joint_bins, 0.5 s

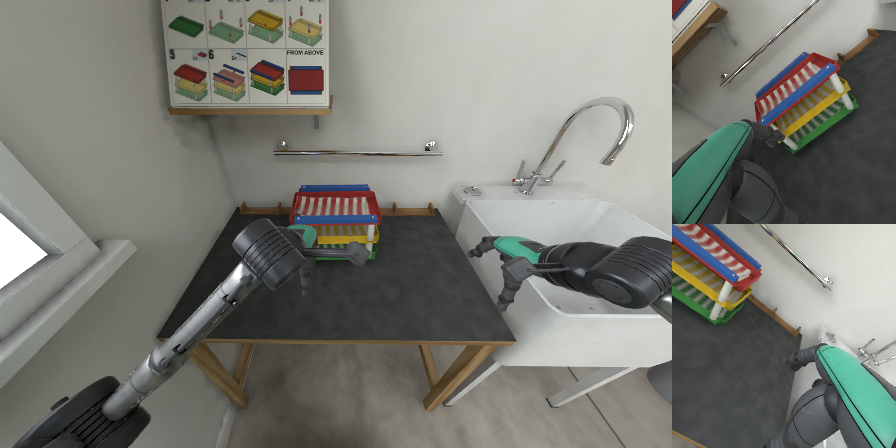R joints -14 60 19 139 42 -70 35, 426 -307 227, 15 0 -99, 99 0 15, 96, tips 15 -12 123, 24 106 124, 7 106 125, -10 41 66, -21 39 60. L joints 34 21 -41 131 3 -103 46, 448 57 236, 17 -1 -99, -99 1 -17, 96, tips 15 12 123, 24 -106 124, 6 -106 126, -10 -40 66, -21 -39 60. Torso joints 270. Base. Head 0 33. Camera 133 0 596, 78 0 -62, 0 -100 0

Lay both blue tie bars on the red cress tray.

129 129 126 127 128 128 129 255 128 128 128 128 128 128 128 128 128 128 128 128 128 128 128 128 128 128 127 128 129 128 255 128 128 128 128 128 128 128 128 128 128 128 128 128 128 128 128 128 128 128 128 128
